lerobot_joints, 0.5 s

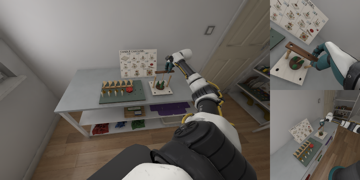R joints 21 67 72 54 -64 14, 453 -699 218, 3 1 -100, 87 -49 2, 19, tips 15 31 124, 24 64 125, 7 64 125, -10 43 56, -22 42 51. Torso joints 361. Base. Head -36 45. Camera 70 -55 683, 56 -41 -72, -59 -81 1
{"j1.pos": 21.4, "j2.pos": 66.6, "j3.pos": 71.6, "j4.pos": 54.2, "j5.pos": -64.1, "j6.pos": 13.7, "grip.pos": 19, "thumb_x.pos": 15.1, "thumb_y.pos": 30.7, "thumb_z.pos": 124.0, "index_x.pos": 24.2, "index_y.pos": 64.1, "index_z.pos": 125.1, "middle_x.pos": 6.6, "middle_y.pos": 64.5, "middle_z.pos": 124.9, "ring_x.pos": -10.0, "ring_y.pos": 43.3, "ring_z.pos": 55.8, "little_x.pos": -21.9, "little_y.pos": 41.9, "little_z.pos": 50.7, "t1.pos": 360.8, "forward.pos": 0.0, "left.pos": 0.0, "turn_left.pos": 0.0, "pan.pos": -35.9, "tilt.pos": 44.6}

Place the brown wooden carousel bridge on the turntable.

{"j1.pos": 20.9, "j2.pos": 65.9, "j3.pos": 71.1, "j4.pos": 53.9, "j5.pos": -63.1, "j6.pos": 13.6, "grip.pos": 4, "thumb_x.pos": 17.1, "thumb_y.pos": 51.0, "thumb_z.pos": 117.0, "index_x.pos": 22.1, "index_y.pos": 53.0, "index_z.pos": 122.0, "middle_x.pos": 6.0, "middle_y.pos": 54.4, "middle_z.pos": 120.8, "ring_x.pos": -10.1, "ring_y.pos": 43.5, "ring_z.pos": 55.6, "little_x.pos": -21.5, "little_y.pos": 41.9, "little_z.pos": 50.7, "t1.pos": 360.8, "forward.pos": 0.0, "left.pos": 0.1, "turn_left.pos": 0.0, "pan.pos": -35.8, "tilt.pos": 44.6}
